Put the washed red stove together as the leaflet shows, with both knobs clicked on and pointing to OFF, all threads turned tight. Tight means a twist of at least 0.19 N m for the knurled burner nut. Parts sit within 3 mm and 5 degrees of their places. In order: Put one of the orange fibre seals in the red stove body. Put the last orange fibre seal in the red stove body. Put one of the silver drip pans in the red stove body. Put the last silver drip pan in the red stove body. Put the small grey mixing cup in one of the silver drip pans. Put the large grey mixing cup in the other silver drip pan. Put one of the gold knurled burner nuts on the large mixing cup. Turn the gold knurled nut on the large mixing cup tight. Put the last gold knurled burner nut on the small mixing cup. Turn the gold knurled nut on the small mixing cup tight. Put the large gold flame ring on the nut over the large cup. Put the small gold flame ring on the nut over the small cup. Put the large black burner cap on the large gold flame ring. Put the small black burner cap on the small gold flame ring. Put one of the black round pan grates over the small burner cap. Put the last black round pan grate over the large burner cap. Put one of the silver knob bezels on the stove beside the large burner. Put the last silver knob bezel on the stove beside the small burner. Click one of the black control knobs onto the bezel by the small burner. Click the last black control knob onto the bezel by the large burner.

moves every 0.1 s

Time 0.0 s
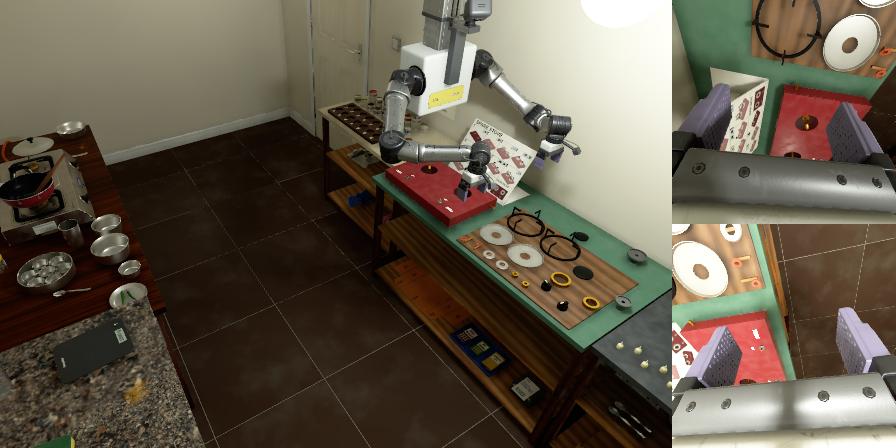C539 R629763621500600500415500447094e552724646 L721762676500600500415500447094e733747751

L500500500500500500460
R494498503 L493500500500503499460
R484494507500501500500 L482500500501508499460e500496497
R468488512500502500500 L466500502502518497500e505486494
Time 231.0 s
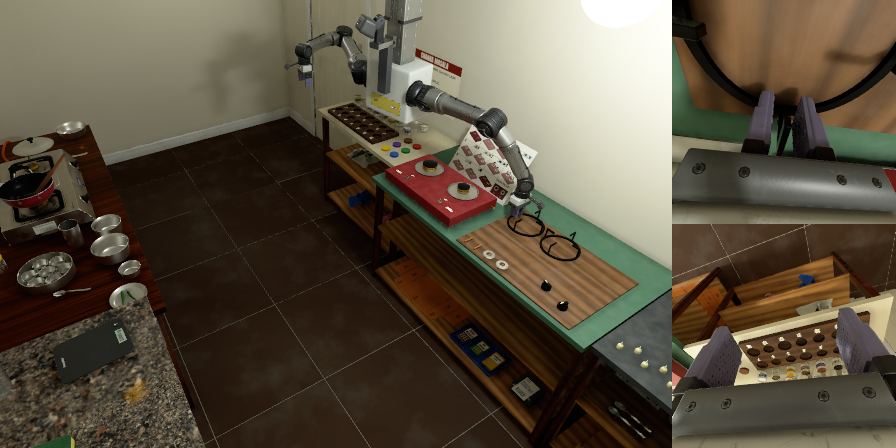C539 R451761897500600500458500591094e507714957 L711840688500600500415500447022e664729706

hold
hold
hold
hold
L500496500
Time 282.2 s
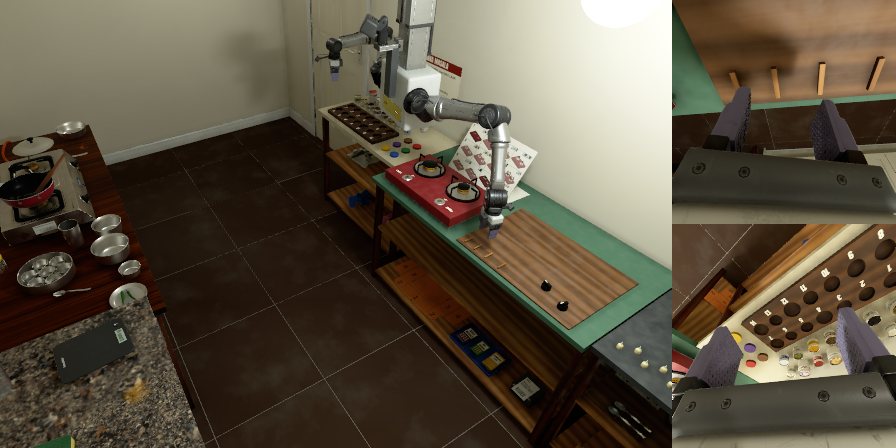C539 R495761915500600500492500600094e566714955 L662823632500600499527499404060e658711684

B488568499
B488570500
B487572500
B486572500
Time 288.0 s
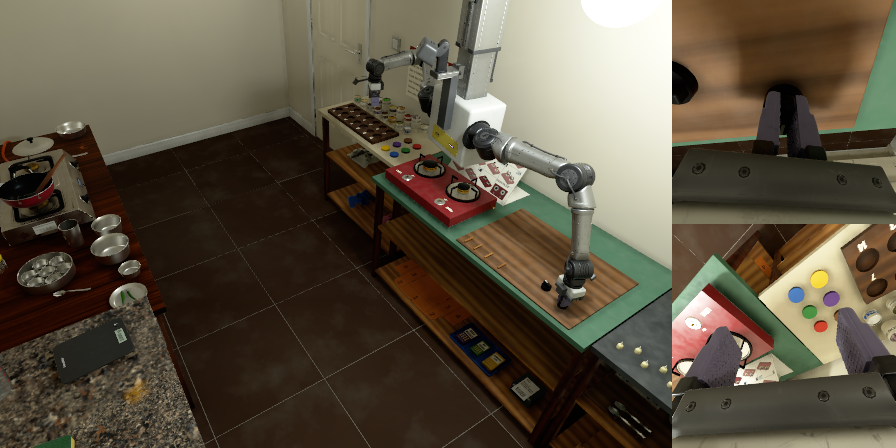C539 R546761833500600500492500600094e619714870 L714838549500600500524500403011e708724594

L492479513500476500500
L490483516500467500500
L489486516501463500500
L490489515501462501500
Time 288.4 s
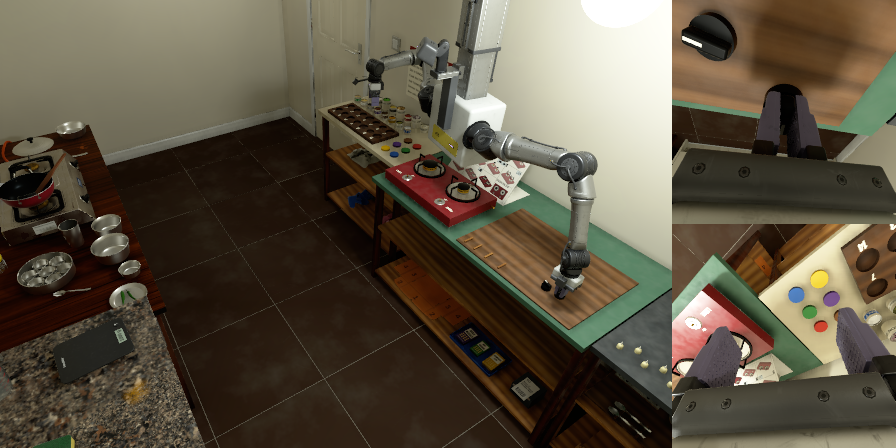C539 R546761833500600500492500600094e619714870 L711831555501600500562500422011e705713595

L491491515500461501500
L492493514500460500500
L491493514500460500500
L491493513500461500500
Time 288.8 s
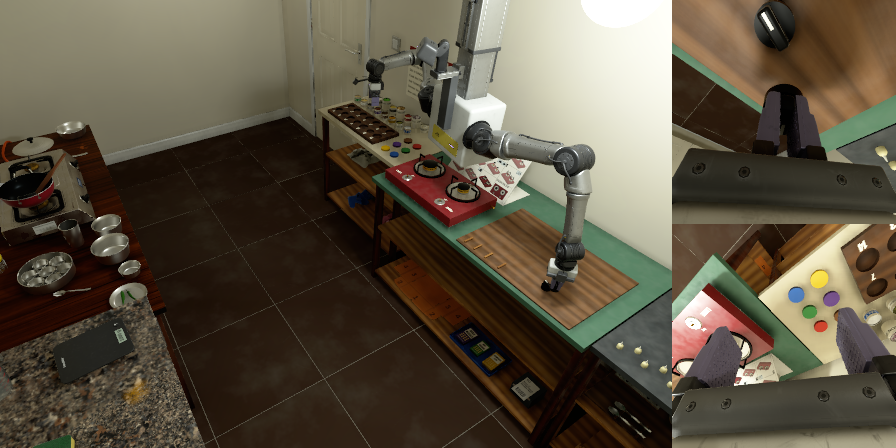C539 R546761833500600500492500600094e619714870 L707827561500600500595500468011e700706593

L492493512500461500500
L493494512501461500500
L493494512501461500500
L492494512500461500500
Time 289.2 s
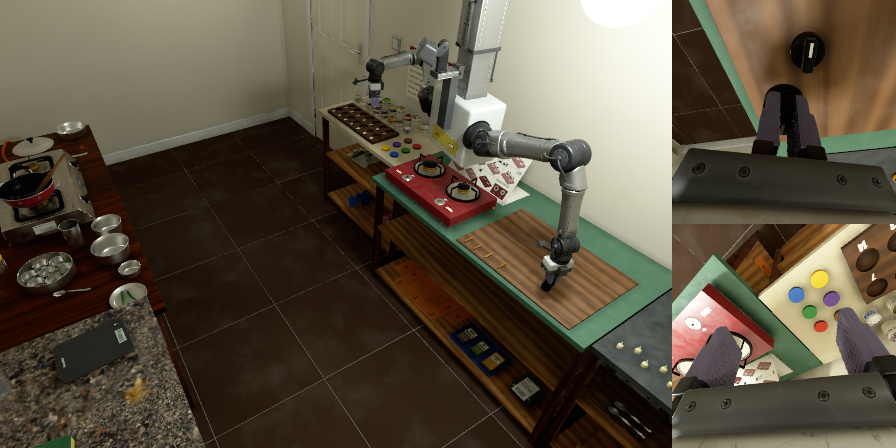C539 R546761833500600500492500600094e619714870 L704824566500600500597500525011e694701592

L492493512500461500500
L493493512500462500500
L493494512500462500500
L492494512500461500500
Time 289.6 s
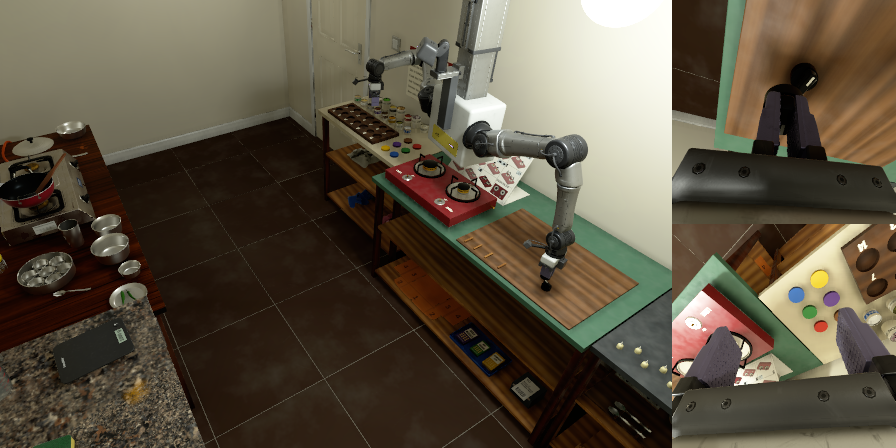C539 R546761833500600500492500600094e619714870 L700822571500600500569500573011e689697592

L492493513500461500500
L492493513500461500500
L492493513500461500500
L491492514500461500500
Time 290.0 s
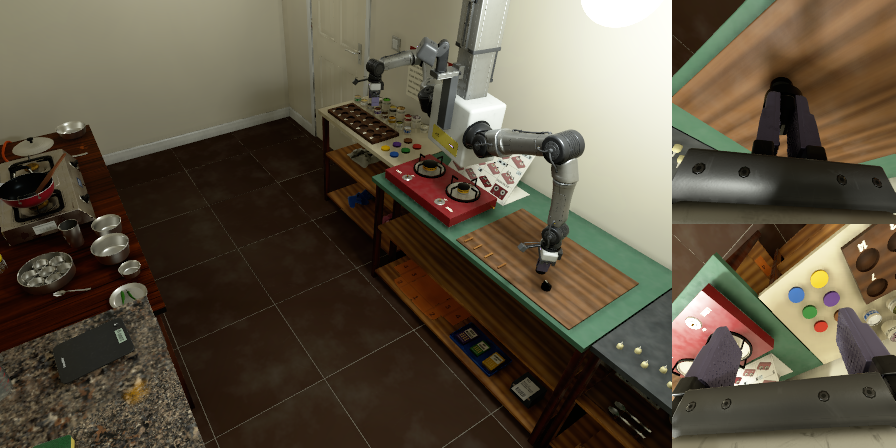C539 R546761833500600500492500600094e619714870 L697819577500600500518500598011e686693592

L490492515500462500500
L490492517501463501500
L490491517500465501500
L491492515500472500500
